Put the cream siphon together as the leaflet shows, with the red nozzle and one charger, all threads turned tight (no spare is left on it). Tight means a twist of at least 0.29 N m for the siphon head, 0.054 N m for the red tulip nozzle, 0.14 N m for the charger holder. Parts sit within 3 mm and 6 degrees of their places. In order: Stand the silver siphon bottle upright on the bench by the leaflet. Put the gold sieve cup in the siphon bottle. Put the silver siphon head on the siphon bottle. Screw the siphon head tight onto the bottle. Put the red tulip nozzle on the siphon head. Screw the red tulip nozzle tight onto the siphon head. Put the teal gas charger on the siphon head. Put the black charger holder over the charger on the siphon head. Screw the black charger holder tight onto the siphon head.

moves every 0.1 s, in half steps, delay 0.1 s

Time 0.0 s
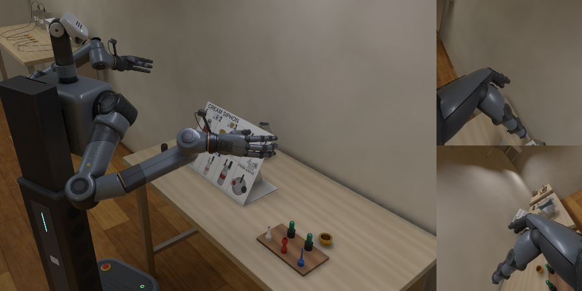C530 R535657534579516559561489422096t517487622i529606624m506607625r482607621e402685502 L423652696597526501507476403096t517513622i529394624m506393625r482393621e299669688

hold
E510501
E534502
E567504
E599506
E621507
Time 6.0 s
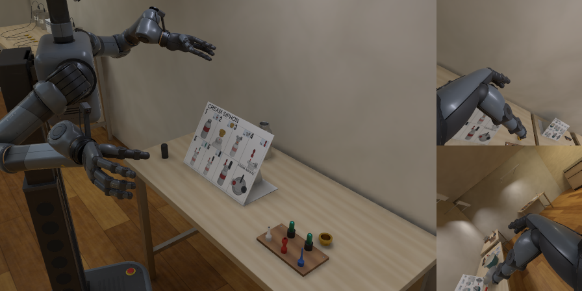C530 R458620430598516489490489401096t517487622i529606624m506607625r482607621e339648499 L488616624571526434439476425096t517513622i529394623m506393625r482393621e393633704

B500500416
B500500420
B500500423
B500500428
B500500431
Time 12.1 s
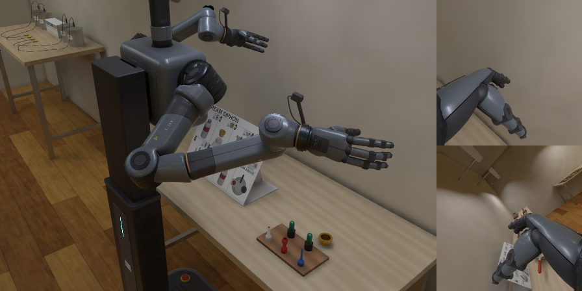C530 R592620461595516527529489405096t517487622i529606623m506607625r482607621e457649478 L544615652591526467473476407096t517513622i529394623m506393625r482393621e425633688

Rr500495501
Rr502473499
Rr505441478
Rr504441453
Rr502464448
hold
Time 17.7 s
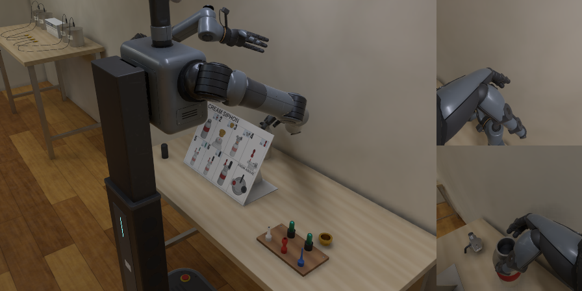C530 R553715673443579524539500592069t517504624i527589625m506590625r487540567e561643558 L544615652591526467473476407096t517513622i529394623m506393625r482393621e425633688

Rt500498499i500499500m500498500
Rt500504500i499494500m500493500
R500498500t500509500i499490500m500488500
Rt500512500i499489500m500488500
Rt500498500i499488500m500488500
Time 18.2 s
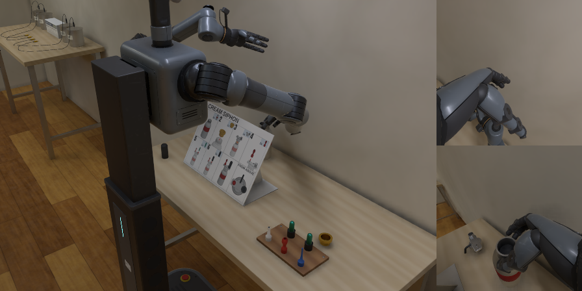C530 R553715673443579524539500592056t517510624i527581625m506582625r487540566e561643558 L544616652591526467473476407096t517513622i529394623m506393625r482393621e425633688

Rt500501500i500500499m500500499
R500500500t501510498i500499499m500499498r500500498
Rt501522497i500496499m500496498r500500497
Rt501522496i499493499m500493498r500500497
Rt501523496i499487498m500486497r500500497
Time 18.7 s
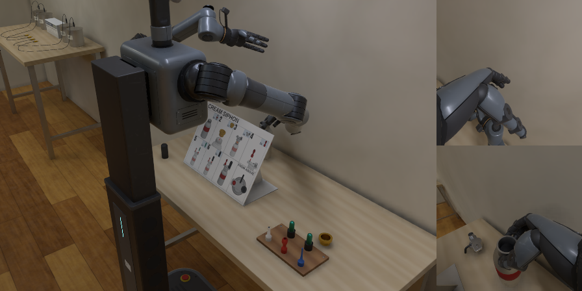C530 R553715673443579524539500592044t517516623i526575624m506576624r487540565e561643558 L544615652591526467473476407096t517513622i529394623m506393625r482393621e425633688

R500500500i499486498r500500497
Rr500500497
Rr500500497
Rt502524495
Rm500489497r500501497
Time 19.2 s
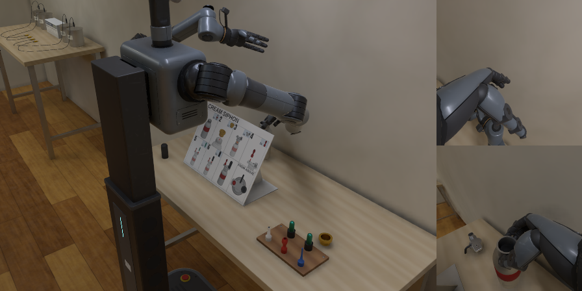C530 R553715673443579524539500592042t517515624i526573625m506574624r487540560e561643558 L544615652591526467473476407096t517513622i529394623m506393625r482393621e425633688

hold
Lt500503499i500496498m500498499
Rr500501499 Lt500511495i501486493m500491496r500495498
Lt500518490i502480487m500485491r499489494
Lt500520487i502481487m500484489r498481487
Li502487488m500485488
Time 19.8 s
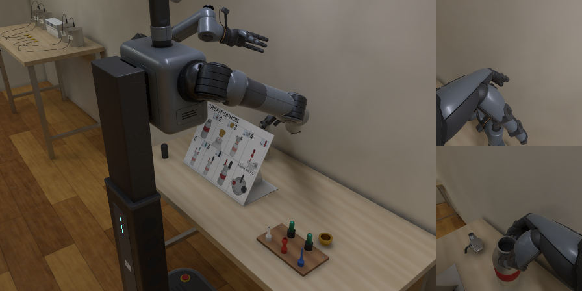C530 R552715673443579524539500592042t517516623i526574625m506574624r487542557e561642558 L544615652591526467473476407096t517522618i530384619m506385621r482388619e425633688

Lt500508493m500489490r499491492
Lm500494494r499493494
Li500498498
hold
R502502501 L502498501500500503500t500498501i500503503m500502503r500504503
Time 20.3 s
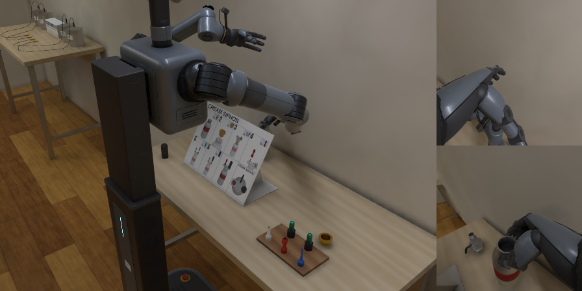C530 R552715673443578524539500592042t518516623i526574625m506573624r487542557e561642558 L544615652591526467473476407096t517537607i532371607m506369607r480371605e425633688

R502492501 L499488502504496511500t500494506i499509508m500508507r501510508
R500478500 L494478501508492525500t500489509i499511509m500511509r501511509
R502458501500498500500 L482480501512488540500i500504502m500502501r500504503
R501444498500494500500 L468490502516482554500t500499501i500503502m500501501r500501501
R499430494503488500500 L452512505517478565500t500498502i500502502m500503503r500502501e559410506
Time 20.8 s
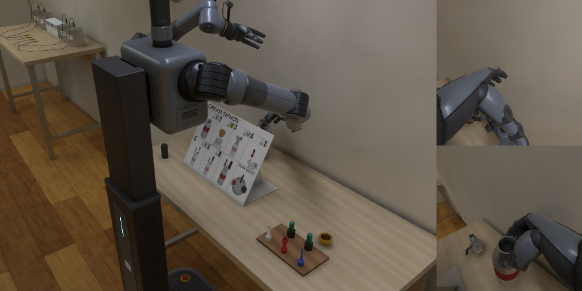C530 R553711673443579524539500592041t516516623i526574625m506574624r487542557e563639558 L543613653587543474482477404096t517528614i531380614m506378615r481380613e433625690

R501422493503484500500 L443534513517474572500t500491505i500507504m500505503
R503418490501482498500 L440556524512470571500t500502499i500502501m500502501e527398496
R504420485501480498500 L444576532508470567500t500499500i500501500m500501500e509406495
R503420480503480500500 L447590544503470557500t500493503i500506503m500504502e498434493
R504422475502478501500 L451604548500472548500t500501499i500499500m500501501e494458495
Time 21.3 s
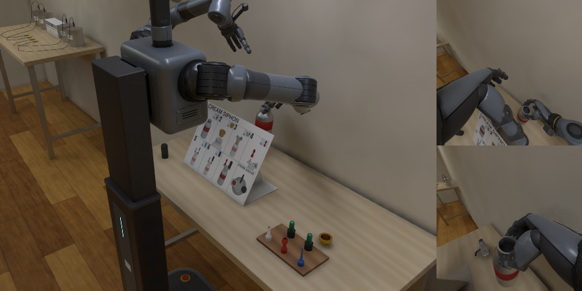C530 R553692670441579517526498597041t516516623i526574625m506574624r487542557e568627555 L527626659548588499517489402096t517526616i530383616m506380616r481381614e443601690

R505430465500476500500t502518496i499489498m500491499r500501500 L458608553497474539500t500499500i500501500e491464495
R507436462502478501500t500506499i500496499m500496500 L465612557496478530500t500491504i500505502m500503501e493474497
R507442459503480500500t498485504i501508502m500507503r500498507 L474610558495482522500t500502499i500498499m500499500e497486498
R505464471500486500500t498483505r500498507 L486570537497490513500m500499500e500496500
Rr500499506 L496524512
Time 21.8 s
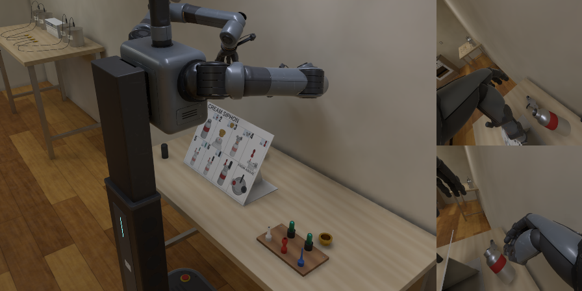C530 R555673661439579507506496600006t518539620i525561623m506562622r487542558e572617549 L516655674517599504541497409096t517518620i530387618m506383618r481381614e441593689

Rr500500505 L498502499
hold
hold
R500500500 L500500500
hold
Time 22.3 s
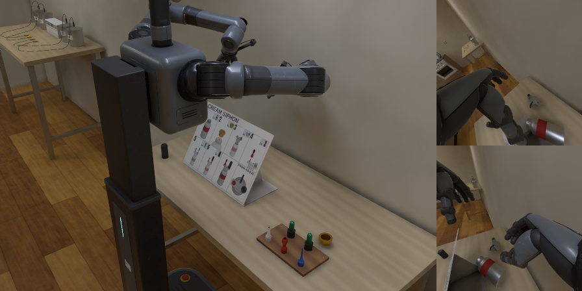C530 R555671659439579505504497600028t517525624i526569624m506569624r487541566e572616548 L515658675515599504542498409096t517525616i530382616m506381617r481381614e441593689

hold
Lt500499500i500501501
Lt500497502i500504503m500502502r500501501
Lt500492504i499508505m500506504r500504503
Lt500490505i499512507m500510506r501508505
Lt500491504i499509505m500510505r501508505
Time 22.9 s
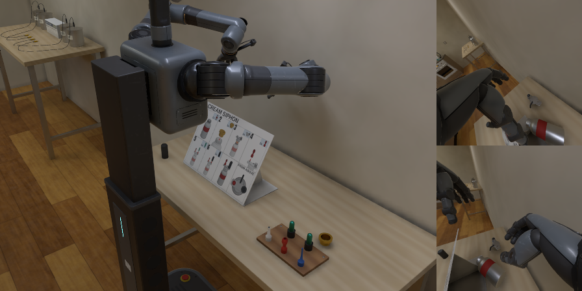C530 R555671659439579505504497600028t517525624i526569624m506569624r487541567e572616548 L515658675515599504542498409096t517521619i530387620m506385620r481384616e441593689

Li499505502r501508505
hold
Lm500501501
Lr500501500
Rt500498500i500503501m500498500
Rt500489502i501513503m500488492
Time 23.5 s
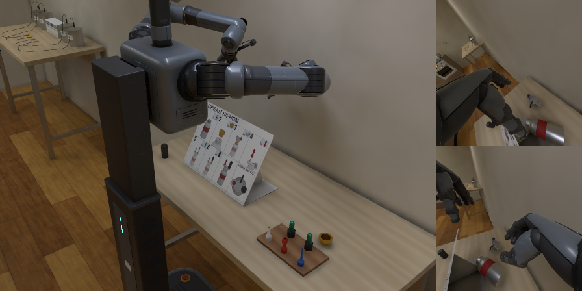C530 R555671659439579505504497600028t517525624i526569624m506569624r487541567e572616548 L515658675515599504542498409096t517513622i529398625m506393625r482393621e441593689

Rt500479502i502526502m500477474
Rt500469499i502528499m500478461
Rt501475497i502523496m500487462
Rt500482496m500499478
Rm500500490
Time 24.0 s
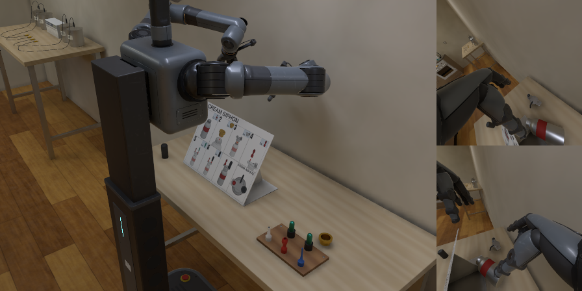C530 R555671659439579505504497600062t517493624i528600625m506544581r487541567e572616548 L515658675515599504542498409096t517513622i529398625m506393625r482393621e441593689

Rm500500496
hold
hold
hold
R506472492500502500500t500512502i499495501 L496494499496480505500e518484494
R516446480499504502500i499489501 L491490498494458511500e534474489
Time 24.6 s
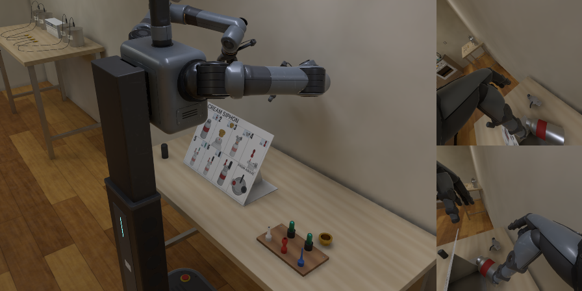C530 R555671659439579505504497600070t517487622i529604624m506544575r487541567e572616548 L515658675515599504542498409096t517513622i529398625m506393625r482393621e441593689

R540442450499508502500i499490500 L493488497492442514500e547468483
R559460419498512503500t500506500i499492499 L495490496488434516500e546468481
R573484397499516504500t500504500i500503499 L501492496486430514500e545470479
R574508385499518504500t501513500i500494501m500500498r500500498 L503496497486430512500e538476482
R570526384498518506500t500504500i500497500m500499500r500499500 L506502499484432510500e531480484
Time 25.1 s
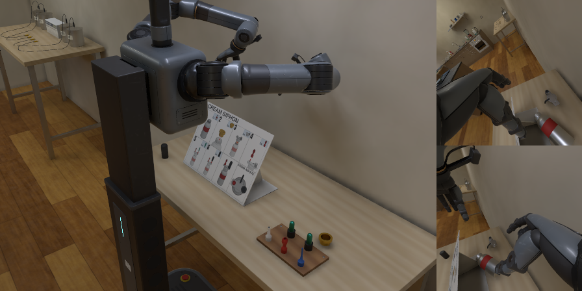C530 R567661644438578510513498599050t517501623i528591625m506544575r487541567e574608531 L513656675502600500582498443096t517513622i529398625m506393625r482393621e452585685

R565536383496518505500t500509500i499489500m500500498r500500498 L509508502482430506500e527486486
R558544383496518505500t499495500i500501499m500500501r500500501 L514514501482430503500e519500492
R554548382496520505500t500495500 L519518502483430502500e510522503
R551552379496522505500 L523526500483430499500e504536511
R548556382498522506500 L527532498483430496500
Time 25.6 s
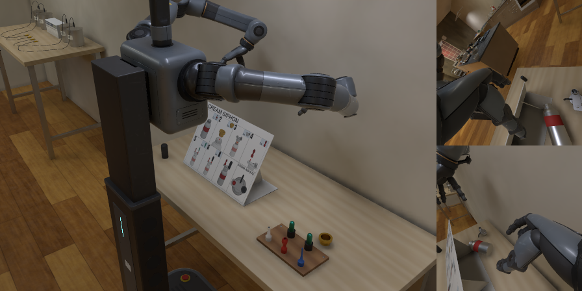C530 R584670612437575520531501595044t517505624i527588625m506544574r487540566e568609506 L516658675501599485600499505096t517513622i529398625m506393625r482393621e459585682

R542560383498522506500i500501500 L532542498484430495500
R538562382498520503500 L537550499485430493500
R537564381498520503500 L540560498488432493500
R534568381498520503500 L538566497491436493500
R530570383496520505500 L536570493492446491500
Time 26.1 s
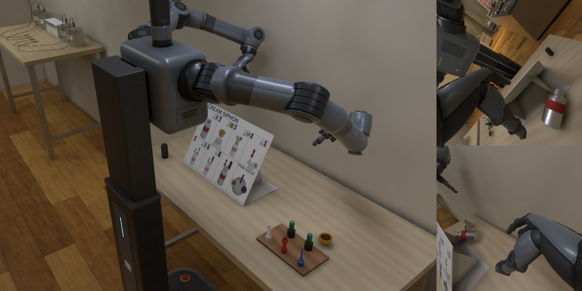C530 R595686581439573531550504587048t517503624i527590625m506544575r487540566e559609490 L526670674518596478576500565096t517513622i529398625m506393625r482393621e458597686

R525572382496520505500 L533574493495452491500
R521574384498520503500 L528576494498460490500
R518578384498520503500 L521578493498466490500
R514582386498518503500 L513580493496472492500
R510584388497516500500 L506582492498478493500
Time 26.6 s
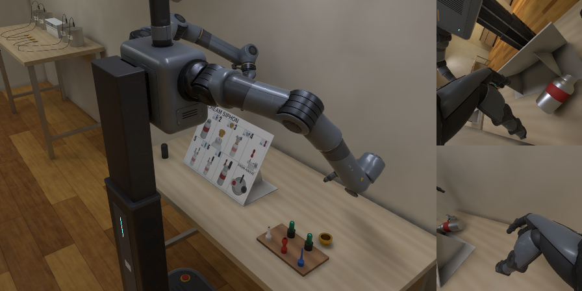C530 R602705550443572541565508576048t517503624i527590625m506544575r487540566e555613484 L535690673533593485542500591096t517513622i529398625m506393625r482393621e455609688

R505590391497514500500 L499582492499486494500
R501592396499514502500e497570507 L489582491501490496500
R494592411499512502500 L479580491
R490586433497508500500 L472574493500500497500
R487576459497506500500 L465570493500504497500
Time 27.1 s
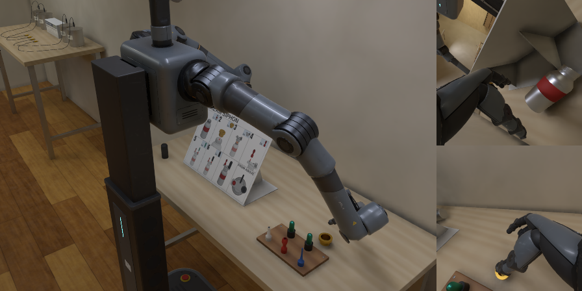C530 R603729522448571547574510567048t517503624i527590625m506544575r487540566e553629484 L534712671538592488529500596096t517513622i529398625m506393625r482393621e453621688

R487560482499506502500 L464564494500506500500
R491534495 L468552495500506500500
L478540495
L488522496
hold
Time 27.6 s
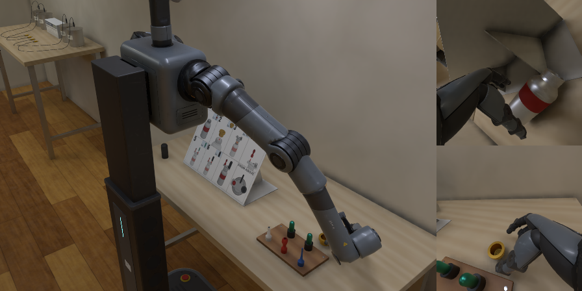C530 R601742517449571549576511564048t517503624i527590625m506544575r487540566e550642488 L526727669538591486533500594096t517513622i529398625m506393625r482393621e451630687

hold
hold
R496510512t500502500i500497500 L496520499
R490520522t500504500i500495500 L491540498
R483526527t500504500 L493550497500502500500
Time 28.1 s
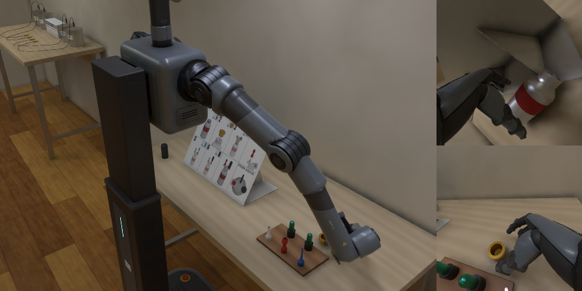C530 R600743518449571548576511564046t517503624i527588625m506544575r487540566e550642488 L525731668538591486533500594096t517513622i529398625m506393625r482393621e451631686

R480528525t500503500i500496500 L496548499
R481526521t500510500i499490500m500500498r500500498 L496548499
R486520514t500499500i500499500m500500501r500500501 L496548499
R492510507t500499500i500503500m500500501r500500501 L498546499
Rm500500501r500500501 L500540500
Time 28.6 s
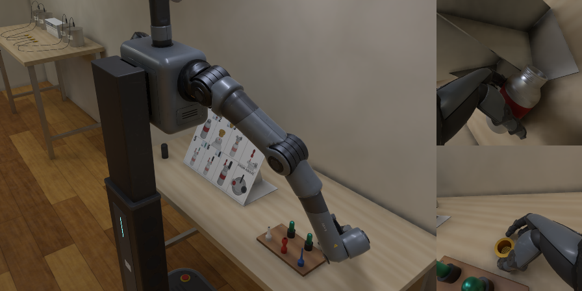C530 R596749524449571548576511564036t517510624i527581625m506544574r487540566e549646489 L524744668538591486534500594096t517513622i529398625m506393625r482393621e454641682

L500524500
Li500495498
L498502499
hold
Lt501499501i500496499
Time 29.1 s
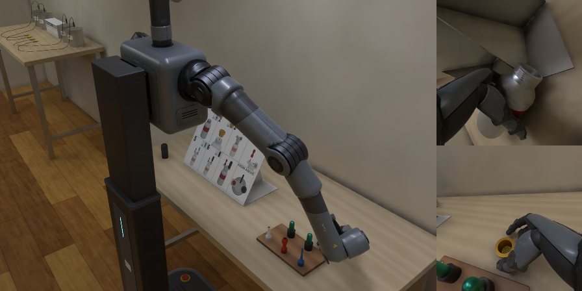C530 R596749523449571548576511564041t517507624i527585625m506544575r487540567e549646489 L524748668538591486534500594096t516514621i529398625m506393625r482393621e455645679

L500500500i500501500m500503500r500503500
L502500504i499507500m500508500r501509500
L504500508i499513501m500512500r501512500
L502500507i499512500m500512500r501512500
Li499511500m500512500r501512500
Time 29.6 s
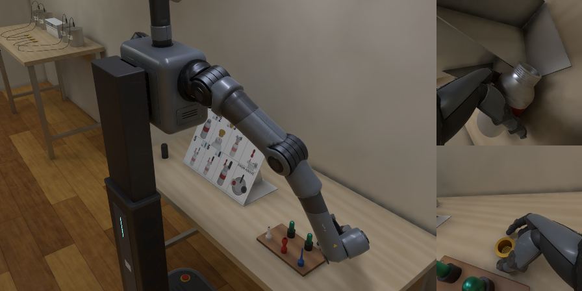C530 R596749523449571548576511564041t517507624i527585625m506544575r487540567e549646489 L524748669538591486534500594092t517513622i528406625m506403625r483403621e456646678

Lt499500500i499511500m500512500r501512500
Li500499500m500512500r501511500
R499500502 Lt500493502i500501500m500499500r500501500
Lt500477505i500507500m500500499r500502500
Lt501463505i499517499m500504499r500504500
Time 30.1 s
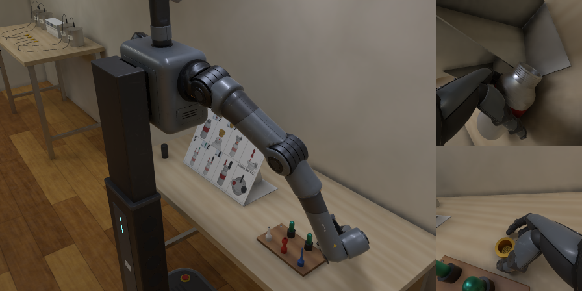C530 R596749524449571548576511564041t517507624i527585625m506544575r487540567e549646489 L524748669538591486534500594082t517511622i527414625m506413625r484413621e456646678

Lt501465503i499517498m500509498
Lt501466502i498523497m500516498r500507500
hold
Lt500469501i498522497
hold
Rt500503500i500497500
Rt500508500i499491500
Rt500512500i499488500
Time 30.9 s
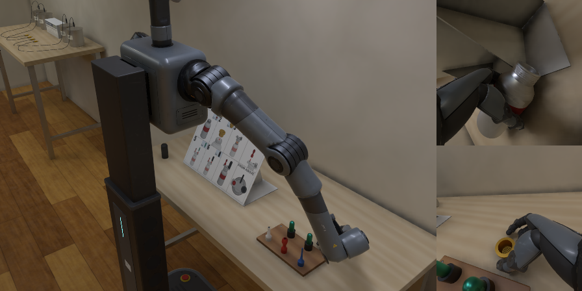C530 R596749524449571548576511564040t517508624i527585625m506544575r487540567e549646489 L524748669539591486534500594070t517501625i527416625m506412625r484412621e456646678

Rt500510500i499489500
Rt500508500i500495500
Rt500497500
Rt500501500i499494499m500500498r500500498
Rt501505499i499490498m500500497r500500497
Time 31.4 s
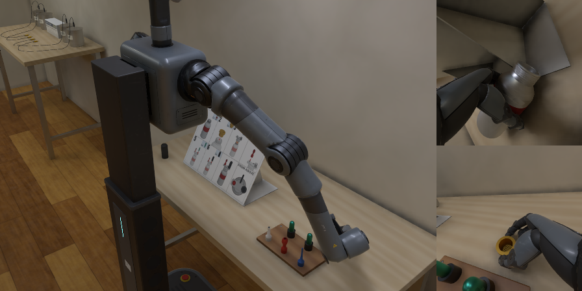C530 R596749524449571548576511564027t517516624i526575625m506544575r487540567e549646489 L524748669539591486534500594070t517501625i527416625m506412625r484412621e456646678

Rt501509499m500500497
Rt501513498i499489498m500500497r500500497
Rm500500497r500500497
Rm500500497 Lt500471501m500515498
Rt501511499m500500497r500500497
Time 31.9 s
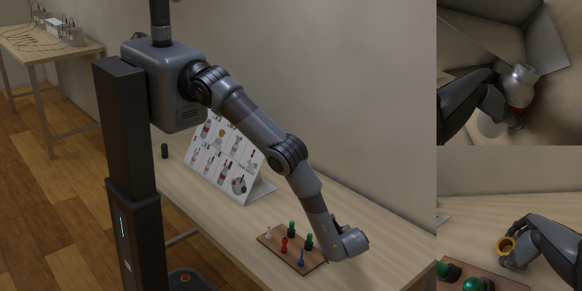C530 R596749524449571548576511564026t516516624i526572625m506544571r487541562e549646489 L524748669539591486534500594070t517501625i527416625m506412625r484412621e456646678

Rm500500497 L500498500
L502490501
Rm500500497r500501497 L503480502
L505474504
L506472505
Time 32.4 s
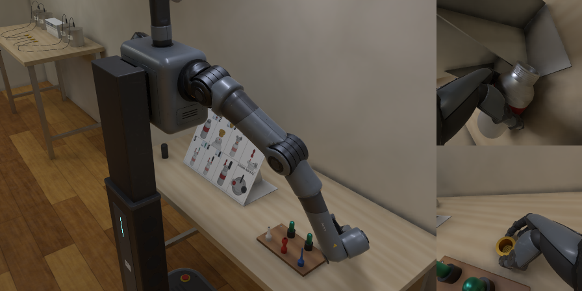C530 R596749524449571548576511564026t516516624i526572625m506544566r487541558e549646489 L525746670538591486534500594070t517501625i527416624m506412625r484412621e455644679

Rt502511498m500501498r500501499 L506468505
L505472504
L503482500
hold
R500500500
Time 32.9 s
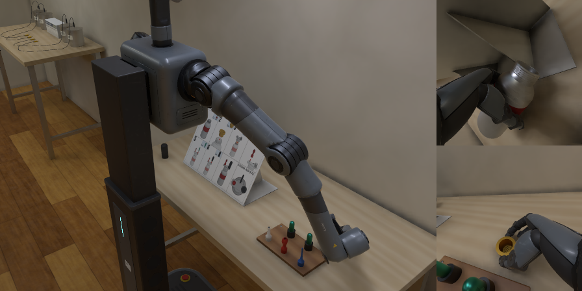C530 R596749524449571548576511564026t516516623i526572625m506545563r486542557e549646489 L526741670538591486534500594070t517501625i527416624m506412625r484412621e455640681

hold
R500498500 L499496502t499472501r500507500
R500492500 L495482509e498482509
R500482500500498500500 L491464521500502503500
R500468500500494500500 L477450538502504504500
R500456503500492500500 L464446551502506507500
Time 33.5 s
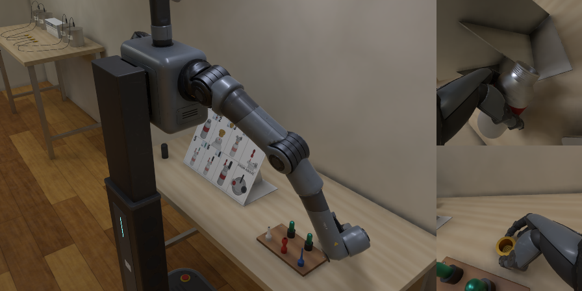C530 R596747524449571548576511565026t516516623i526572625m506545563r486542557e549644488 L525736674537592486535500594070t517501625i527416624m506412625r484412621e454637683

R501444508500486500500 L456442562504508508500
R502436514500480500500 L452442567502512510500
R505428519500474500500 L449442570504516511500
R506424528500468500500 L448444568506520512500
R506422538503464500500 L448442566507524513500
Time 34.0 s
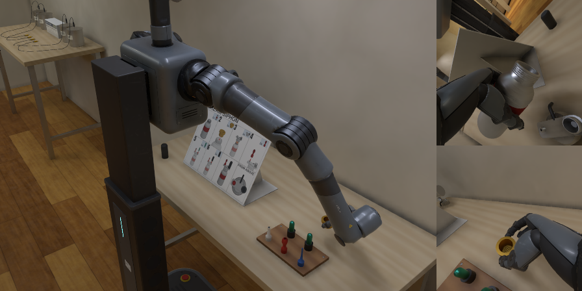C530 R597731527442572538563511577026t516516623i526572625m506545563r486542557e553631485 L512721691528595486544500590070t517501625i527417624m506412625r484412621e449626688

R505422542502462501500 L447440563507530513500
R504424549500460500500 L448436561510536513500
R503426554500460500500 L450434560512542514500e509448502
R501430557502462501500e512488517 L453428552514552514500t500473502e513440500
R501434560502462501500e527480534 L458422546516562515500e509432502
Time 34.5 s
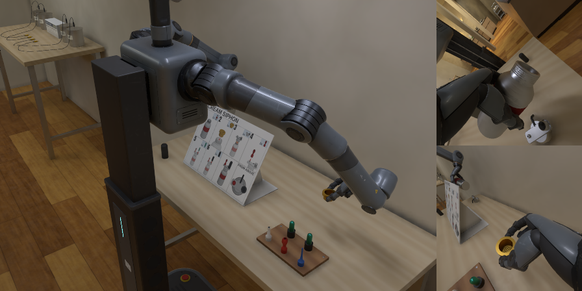C530 R597711539432572515533511594026t516516623i526572625m506545563r486542557e558621489 L498705708512599488571500571070t517501625i527416624m506412625r484412621e449615690

R498438560502464501500 L467420535520570513500e502424497
R500434564500464500500 L477420522522578510500t500472502e494418495
R493438563500466500500 L490424510522582507500e488416490
R492438565500470500500 L500428497522582505500e484420488
R490438564502472501500 L512432484522582502500e480424484
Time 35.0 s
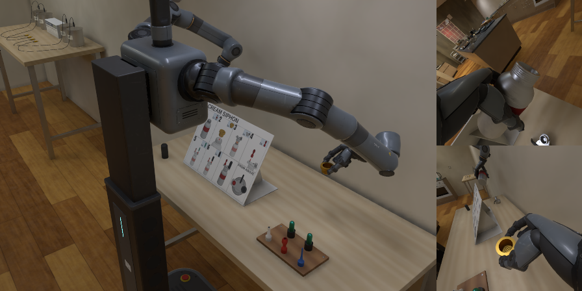C530 R596694555431572493501511599026t516516623i526572625m506545563r486542557e565616499 L491685715500600504599500510072t517503624i527417624m506413625r484412621e448594689

R490438561502476501500 L523436478521582499500
R489442555500480500500 L532440469519584495500e460454489
R488446550500482500500t503511499r500501500 L539442464516584493500e453464491
R486450540500486500500 L545446459516582490500
R488454531500490500500 L552450454514580486500t501473502m500514498
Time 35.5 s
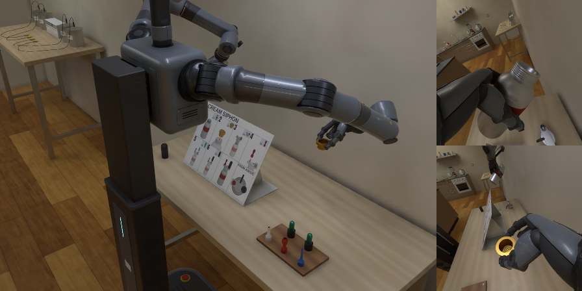C530 R594679569433571479481511597026t517516623i526572625m506545563r486543557e569612507 L499670709513598518578501438072t516503624i527417624m506413625r484412621e439579685

R492462519502492501500 L558454447512580484500
R495472509502494501500 L562456445511580483500
R498484503 L568460444508578481500
L569466443505576478500e457496493
R500498500 L570472441502572476500e465500495
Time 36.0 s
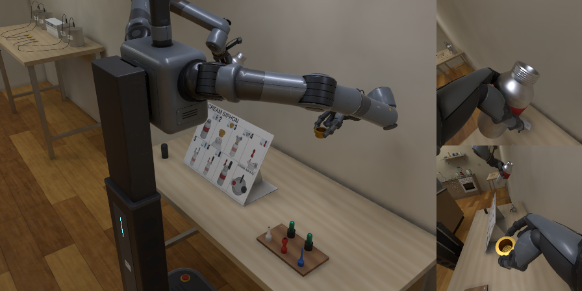C530 R592671573434571475475510596026t517516623i526572625m506545563r486543557e569609509 L517659694538592508516502401071t517502624i527417624m506413625r484413621e427574683

L570476441499570476500
L572482439496568473500
L571486437491564473500
L570492435487560472500
L570498435483558471500t502473502i499521498r500507500e532512511
